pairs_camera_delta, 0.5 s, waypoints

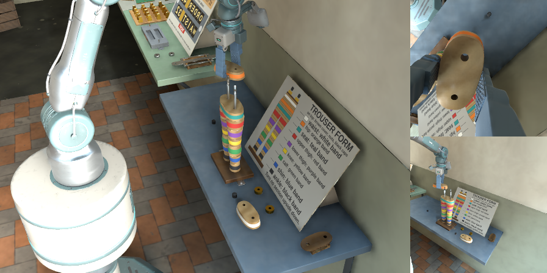R 95 -227 1497, 11 74 67, 69 -54 48, 55. Base. Camera 1041, -4 -80 -60

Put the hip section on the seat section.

position x=+6 y=+11 z=-110 rotation rx=+0.4 ry=+22.5 rz=+16.9 grip=-9 | base forward=+0 left=+0 turn_left=+0.0
